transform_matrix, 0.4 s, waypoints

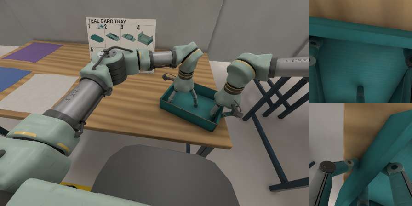R 480 -213 818, -1 -4 -100, 36 93 -4, 10, tips 0 -11 144, 9 12 142, -5 11 142. L 542 -36 815, 0 0 -100, 96 28 0, 142, tips 0 82 146, 71 -41 147, -71 -41 147. Base. Head 10 48. Camera 100 13 1273, 65 12 -75, 18 -98 0
right matrix: -0.931 0.364 -0.011 0.480 0.364 0.931 -0.037 -0.213 -0.004 -0.038 -0.999 0.818; gripper: 0.010; thumb: 0.000 -0.011 0.144; index: 0.009 0.012 0.142; middle: -0.005 0.011 0.142
left matrix: -0.279 0.960 -0.001 0.542 0.960 0.279 -0.001 -0.036 0.000 -0.001 -1.000 0.815; gripper: 0.142; thumb: 0.000 0.082 0.146; index: 0.071 -0.041 0.147; middle: -0.071 -0.041 0.147
base: 0.000 0.000 0.000
head: 0.182 0.844

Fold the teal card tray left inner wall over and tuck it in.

right matrix: -0.932 0.363 -0.017 0.482 0.364 0.930 -0.045 -0.210 -0.001 -0.048 -0.999 0.820; gripper: 0.050; thumb: 0.000 -0.032 0.146; index: 0.033 0.020 0.146; middle: -0.030 0.020 0.146
left matrix: -0.277 0.961 -0.001 0.543 0.961 0.277 -0.003 -0.034 -0.003 -0.002 -1.000 0.805; gripper: 0.134; thumb: 0.000 0.078 0.148; index: 0.067 -0.036 0.149; middle: -0.066 -0.037 0.148
